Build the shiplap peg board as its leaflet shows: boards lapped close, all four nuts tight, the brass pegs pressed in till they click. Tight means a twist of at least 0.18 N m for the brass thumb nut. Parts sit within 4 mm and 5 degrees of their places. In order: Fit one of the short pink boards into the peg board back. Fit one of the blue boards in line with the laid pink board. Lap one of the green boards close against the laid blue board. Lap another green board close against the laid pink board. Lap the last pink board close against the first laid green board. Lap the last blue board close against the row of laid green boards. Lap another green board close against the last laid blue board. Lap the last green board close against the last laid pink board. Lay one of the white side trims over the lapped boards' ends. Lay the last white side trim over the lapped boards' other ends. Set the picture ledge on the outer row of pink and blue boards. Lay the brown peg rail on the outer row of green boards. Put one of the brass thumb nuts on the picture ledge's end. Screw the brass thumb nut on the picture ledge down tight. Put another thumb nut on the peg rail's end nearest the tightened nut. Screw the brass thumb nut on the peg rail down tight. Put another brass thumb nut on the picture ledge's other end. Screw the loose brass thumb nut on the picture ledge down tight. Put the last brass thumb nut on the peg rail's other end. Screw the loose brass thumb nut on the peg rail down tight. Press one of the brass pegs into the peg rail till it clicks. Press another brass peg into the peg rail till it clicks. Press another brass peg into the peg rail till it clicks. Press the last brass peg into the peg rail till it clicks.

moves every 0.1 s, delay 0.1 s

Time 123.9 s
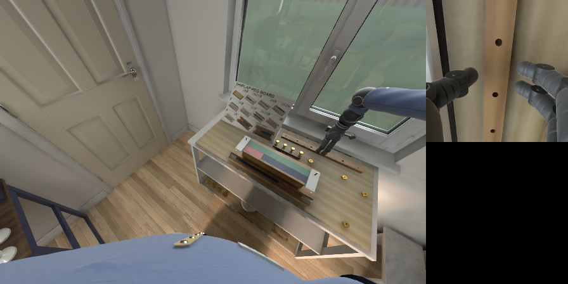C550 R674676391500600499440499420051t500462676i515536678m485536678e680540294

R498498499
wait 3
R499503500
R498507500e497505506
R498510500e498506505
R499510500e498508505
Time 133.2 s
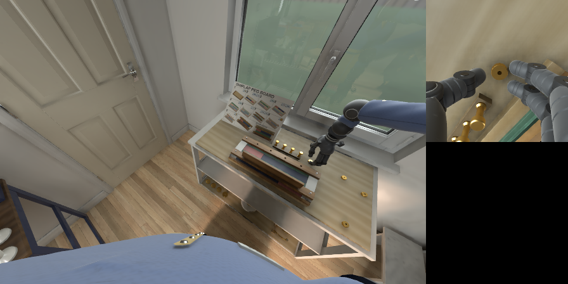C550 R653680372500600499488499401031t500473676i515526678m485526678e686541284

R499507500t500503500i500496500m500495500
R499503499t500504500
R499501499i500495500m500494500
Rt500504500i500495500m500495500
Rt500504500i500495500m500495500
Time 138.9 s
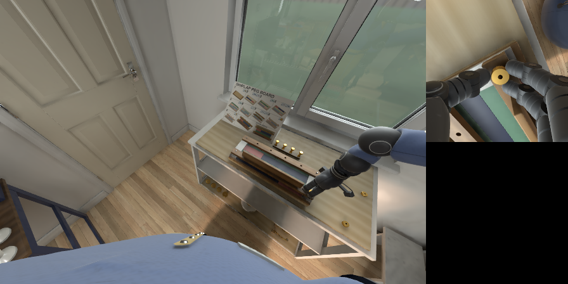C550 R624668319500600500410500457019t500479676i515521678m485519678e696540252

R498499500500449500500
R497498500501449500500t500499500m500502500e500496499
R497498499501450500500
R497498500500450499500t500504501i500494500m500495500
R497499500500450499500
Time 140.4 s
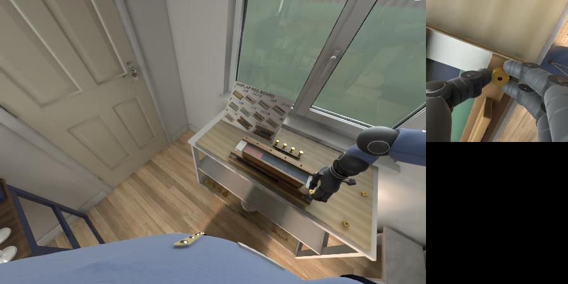C550 R623669319500600500458500409014t500482676i515518678m485519678e696539254

R500499498500550500500e501503495
R500499498500550500500
R500498499500545500500t500507497i500495498m500494498e502500494
R500498499500531500500t500502500i500499500m500498500
R499499500500511500500t500499500i500501500m500501500
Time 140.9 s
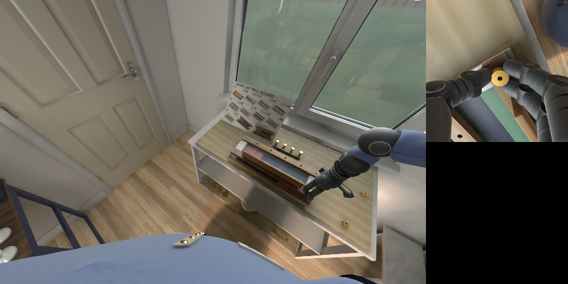C550 R624669318500600500404500473015t500482676i515518678m485519678e696541252

R499499500500482500500t500497500i500502500m500502500
R499498501500460500500t500496500i500503500m500503500
R498498501500451500500t500495500i500504500m500505500e500497500
R497499500500450499500i500503500m500505500
R497498500501450499500t500497500m500502500
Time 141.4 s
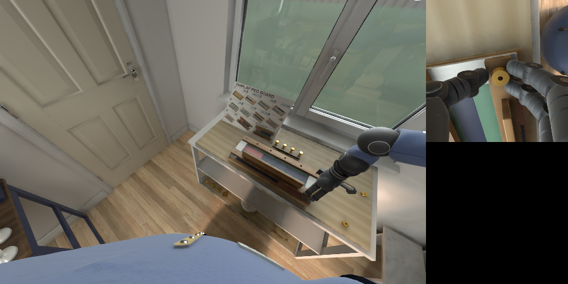C550 R624669319500600500429499430024t500477677i515523678m485523678e696540253

R497499499500450500500e500500499
R497499499500450500500t500505500i500495500m500495500
R497498500500450500500i500494500m500494500
R497498499500450500500t500506500i500494500m500494500e501498498
R497499499500460500500t500506500i500494500m500494500
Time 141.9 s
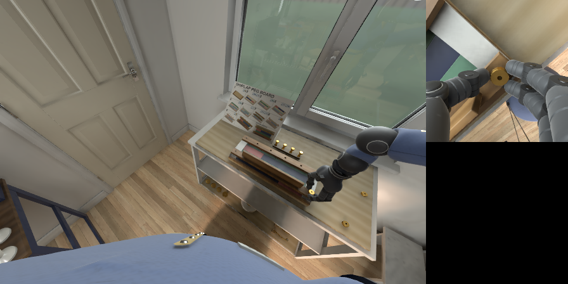C550 R623669319500600499512500401019t500479677i515521679m485521678e696539254

R498499499501476500500t500501500i500499500m500494500
R499499500501501500500t500504499i500496499m500497499
R500499500500528500500t500508497i500492497m500495498e501501496
R500499500500545500500t500510496i500491497m500494497
R500498500500550500500t500511496i500492497m500493497
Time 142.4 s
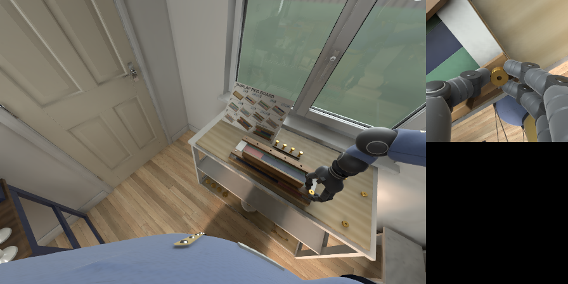C550 R623669319500600500515500401015t500481677i515518679m485518679e696539255

R501498499500550500500t500511495i500491496m500492496e500503496
R501499499500550500500t500512495i500490496m500491497
R501498499500550500500m500491497
R501498498500550500500e502502493
R500498498500550500500
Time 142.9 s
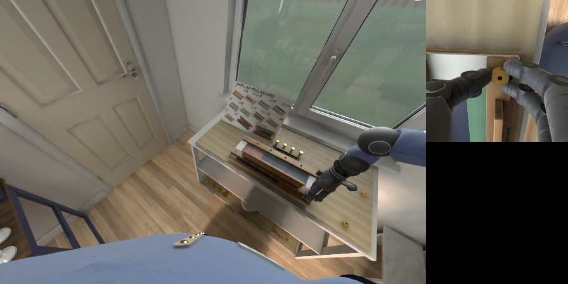C550 R623669319500600500431500428014t500482677i515518678m485518678e696540253

R500498498500548500500t500508497i500493498m500493498
R500498498500535500500t500503499i500497499m500498499
R500498499500516500500t500499500i500501500m500501500
R499499500500487500500t500498500i500502500m500502500e500496499
R498499501500463500500t500496500i500503500m500503500
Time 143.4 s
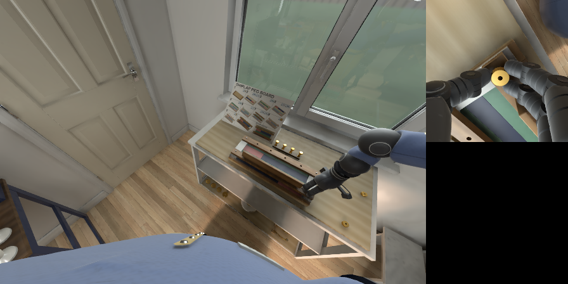C550 R624669318500600500403500477017t500481677i515520679m485520679e697542251

R498498501500452499500t500496500i500504500m500504500
R498498500500450499500t500495500i500504499m500505499
R497498500500450499500i500502499m500503500e501498500
R497498500500450500500m500501500
R497498500500450500500t500503500i500497500m500498500e500496500
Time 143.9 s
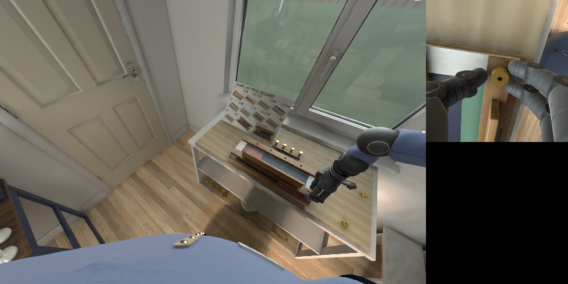C550 R623669319500600500455500411027t500475677i515524678m485525678e696540253

R497499499500450500500t500505500i500495500m500495500
R497499499501450499500t500505500m500495500
R497499499501457500500t500505500i500495500m500495500e500499498
R498499499500472500500t500505500i500495500m500495500
R499498500500495500500t500501500i500499500m500495500
